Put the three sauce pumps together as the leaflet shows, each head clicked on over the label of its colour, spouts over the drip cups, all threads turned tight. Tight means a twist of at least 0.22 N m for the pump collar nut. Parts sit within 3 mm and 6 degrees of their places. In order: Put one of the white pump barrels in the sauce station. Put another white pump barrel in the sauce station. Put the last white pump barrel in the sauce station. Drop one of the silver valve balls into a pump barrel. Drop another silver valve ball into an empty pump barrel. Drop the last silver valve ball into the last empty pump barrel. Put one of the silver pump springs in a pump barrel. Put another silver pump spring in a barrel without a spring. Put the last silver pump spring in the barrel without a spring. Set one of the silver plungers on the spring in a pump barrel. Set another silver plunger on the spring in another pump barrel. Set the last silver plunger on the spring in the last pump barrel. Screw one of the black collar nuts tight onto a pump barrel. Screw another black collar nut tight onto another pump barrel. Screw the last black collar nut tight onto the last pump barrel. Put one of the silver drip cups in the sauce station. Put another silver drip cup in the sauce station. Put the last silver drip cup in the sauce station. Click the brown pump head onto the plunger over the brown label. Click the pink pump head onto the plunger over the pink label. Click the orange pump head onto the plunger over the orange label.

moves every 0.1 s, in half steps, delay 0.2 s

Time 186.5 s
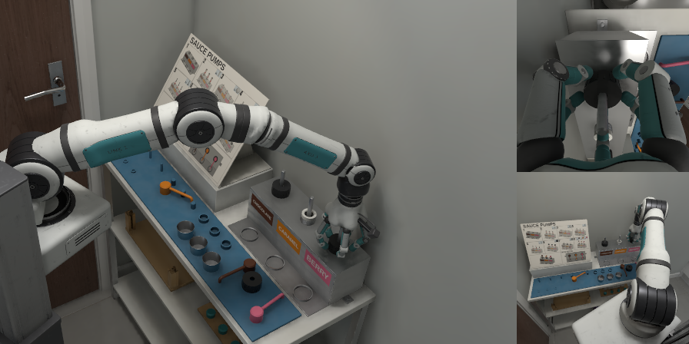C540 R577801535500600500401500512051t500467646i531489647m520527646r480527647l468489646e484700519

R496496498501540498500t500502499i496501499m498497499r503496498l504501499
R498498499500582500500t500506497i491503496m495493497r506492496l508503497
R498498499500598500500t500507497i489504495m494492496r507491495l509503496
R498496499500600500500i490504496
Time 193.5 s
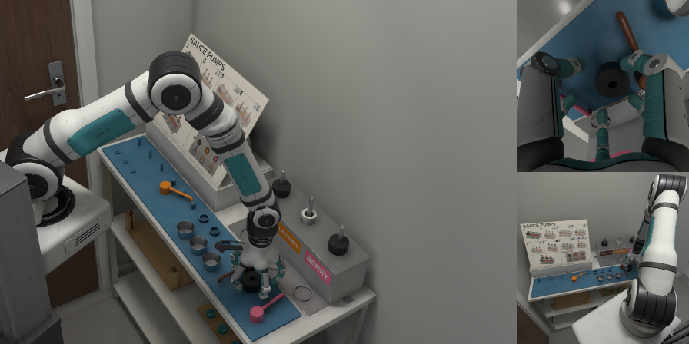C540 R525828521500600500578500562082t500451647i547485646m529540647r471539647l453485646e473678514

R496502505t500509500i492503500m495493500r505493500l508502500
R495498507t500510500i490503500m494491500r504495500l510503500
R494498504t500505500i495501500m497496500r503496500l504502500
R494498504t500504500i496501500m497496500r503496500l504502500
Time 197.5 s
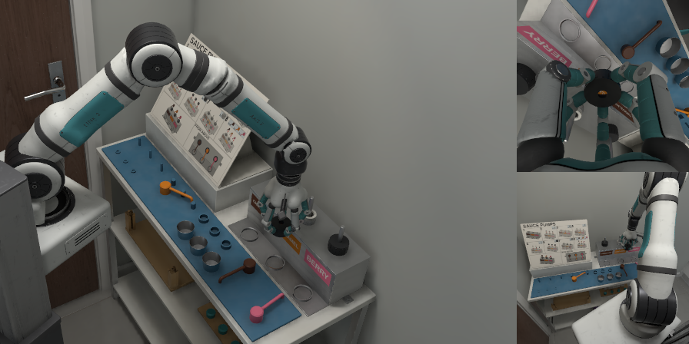C540 R539790541500600500448500585046t500469645i529490645m518525645r482525645l470490645e461665520

R518472520502464501500
R518472520500464500500
R518474520500464500500
R520474519501466498500
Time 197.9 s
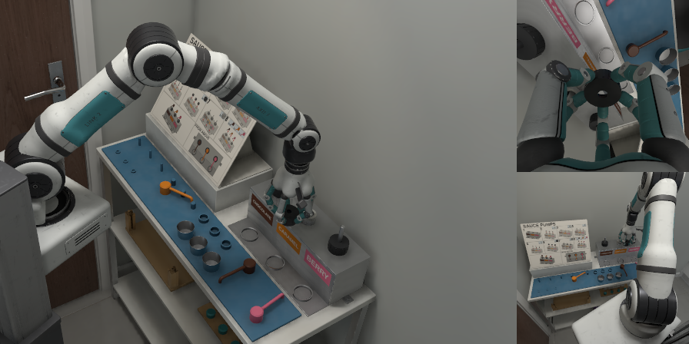C540 R544785545500600500426500568046t500469645i530490645m518525645r482525645l470490645e462666522

R520474519501466498500
R520474521500464500500
R519476523500464500500
R521476523500464500500
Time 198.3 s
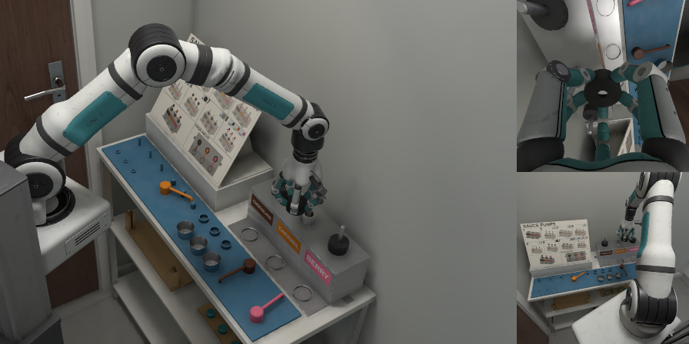C540 R549779550500600500411500545046t500469645i530490645m518525645r482525645l470490645e463668523

R521476522500464500500
R521480522501466498500
R523484524501466498500
R521492522500466500500
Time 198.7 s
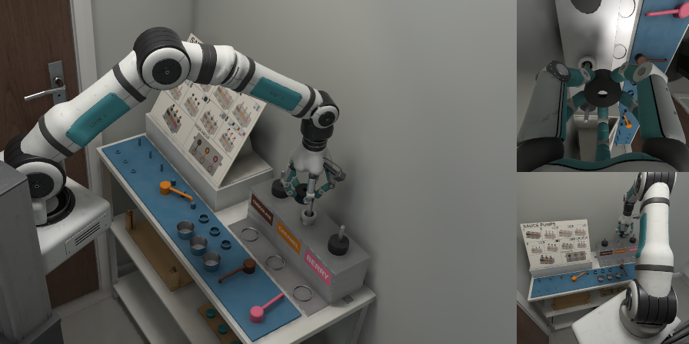C540 R554774556500600500401500516046t500469645i530490645m518525645r482525645l470490645e465671526

R517508518500466500500
R510512513501474498500t500514494i483507492r510482491
hold
hold
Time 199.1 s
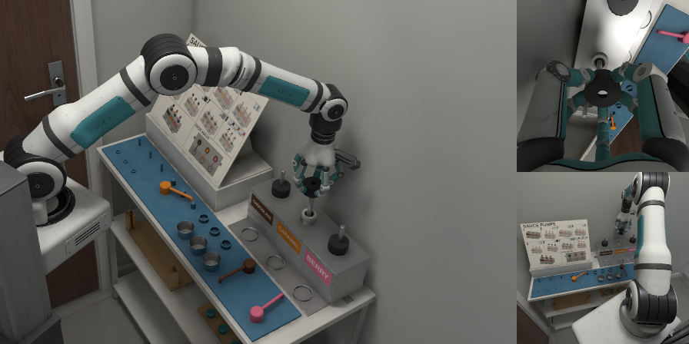C540 R559775560500600500400500492046t500469645i530490645m518525645r482525645l470490645e468676528

R496498498500500500500
R498498499
hold
hold
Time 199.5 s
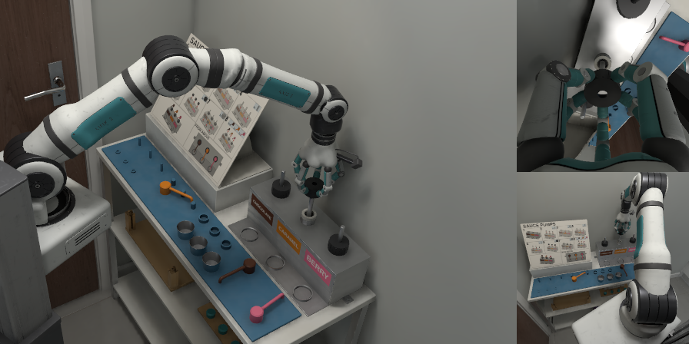C540 R559775560500600500400500490046t500469645i530491645m518525645r481525645l470490645e468676528

R498514499
R498532499
R496542498
R496540498
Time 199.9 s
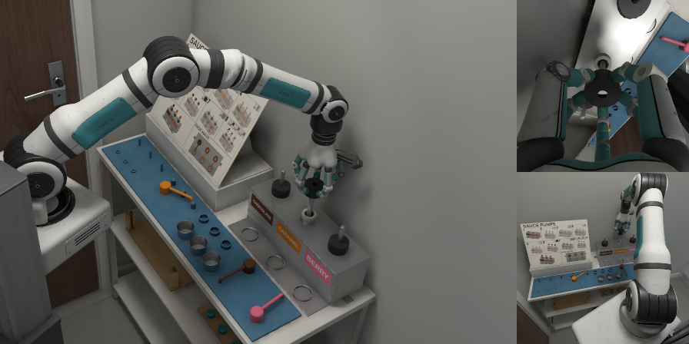C540 R559778560500600500400500491046t500469645i530491645m518525645r481525645l470490645e470678528

R498534499
R498528499
R498530499
R496536498
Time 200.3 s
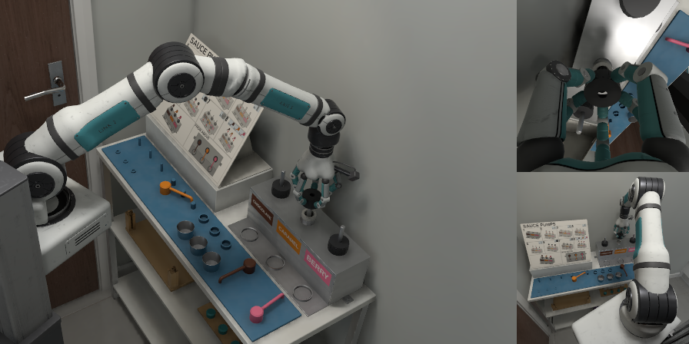C540 R559786560500600500400500491046t500469645i530491645m518525645r481525645l470490645e471681529

R498536499
R498534499
R498526499
R498518499
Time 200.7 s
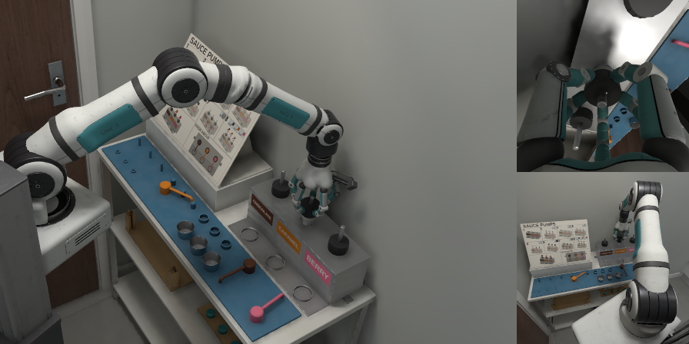C540 R559796560500600500400500491046t500469645i530491645m518525645r481525645l470490645e474685530

hold
hold
hold
hold
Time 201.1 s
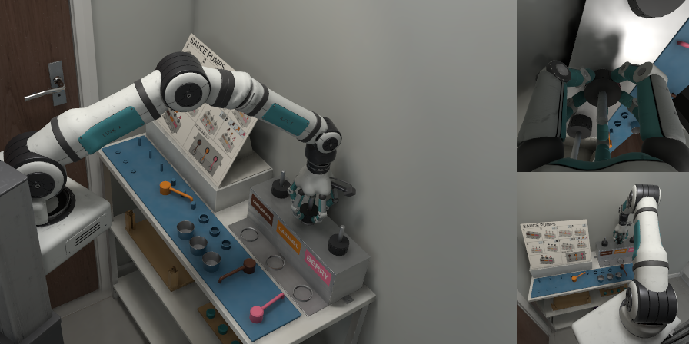C540 R559798560500600500400500491046t500469645i530491645m518525645r481525645l470490645e474686530

R498500499500542500500t500513494i485505494m491484493r510484492l516506493
R498500499500586500500t500511495i488504495m493487494r508487493l513506494
R498500499500600500500t500510496i489504496m494488495r508488494l512505495
R498500499500600500500i490504496m494489495r506488494l511504496
R496500498500602500500t500509496m494490496r506489495l510504496
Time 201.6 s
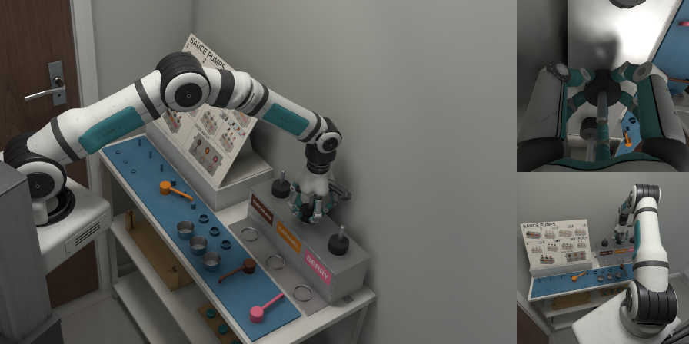C540 R559798560500600500408500540046t500469645i530490645m518525645r482525645l470491645e474686530

R497500497500602500500i491504496r505489495l510503496
R499500497500602500500
R498500499500600500500t500508497i492504497m495490496
R496500498500600500500l510503497
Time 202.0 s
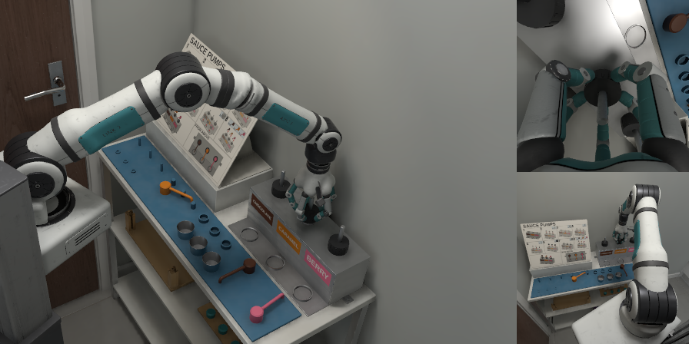C540 R559798560500600500454500589047t500469645i530490645m518525645r482526645l470491645e474686530

R496500498500600500500l509503497
R497500497500600500500m495491496
R497500497500600500500
R497500497500602500500
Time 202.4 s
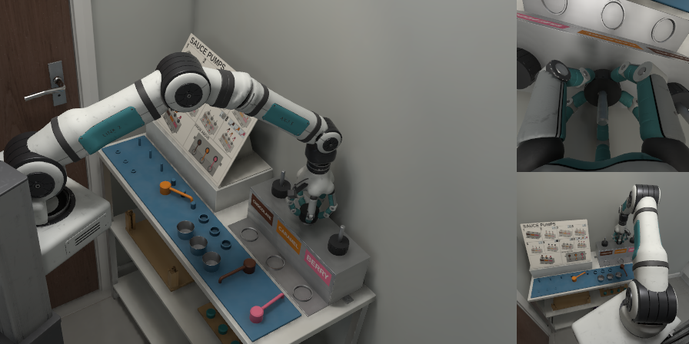C540 R559798561500600500528500596047t500469645i530490645m518525645r482525645l470490645e474686530

R496500498500602500500
R496500498500600500500
R496500498500600500500
R496500498500600500500
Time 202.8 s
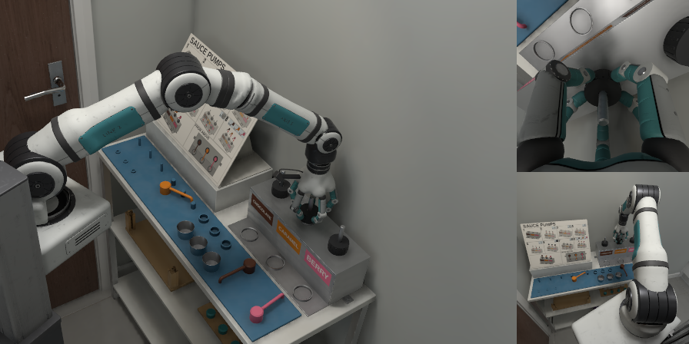C540 R559798560500600500591500540047t500469645i530490645m518525645r482526645l470491645e474686530

R496500498500600500500
R496500498500600500500t500506498i494503498m496493498r504493497l507502498
R496500498500600500500t500502499i498501499m499498499r501498499l502501499
R496500498500594500500t500499500i501500500m500501500r499500500l499500500
